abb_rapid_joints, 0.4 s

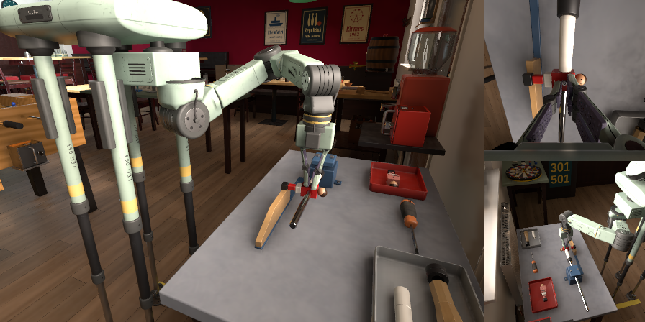R joints -68 112 82 126 68 84 -151, 598 7 876, 0 0 -100, 100 4 0, 8. Torso joints 592. Base. Camera 700 -639 1177, -39 85 -36, 91 41 -1
MoveAbsJ [-68.2,111.8,81.8,126.2,67.6,83.7,-150.6], vmax, fine, tool0;
g_MoveTo 7.8;
Set_torso [592.1];
Set_base [0.0,0.0,0.0];

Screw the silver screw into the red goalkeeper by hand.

MoveAbsJ [-67.9,105.9,78.8,127.0,70.6,89.1,-109.0], vmax, fine, tool0;
g_MoveTo 5.2;
